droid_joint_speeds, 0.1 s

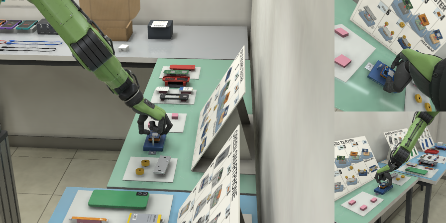R joints -38 45 95 -64 110, 190 -516 30, -3 -1 -100, 10 -100 0, 17, tips 17 24 107, 18 68 108, 6 44 67, -10 41 60. Torso joints 886. Base. Camera -1395 -900 869, 89 19 -42, 20 -98 -2

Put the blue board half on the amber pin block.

[0.03, -0.02, -0.04, 0.02, -0.03, 0.86, 0.000, 0.000, 0.000, 0.000, 0.000, 0.000, 0.000, 0.000, 0.000, 0.000, 0.000, 0.000, 0.000, 0.000, 0.000, 0.00]
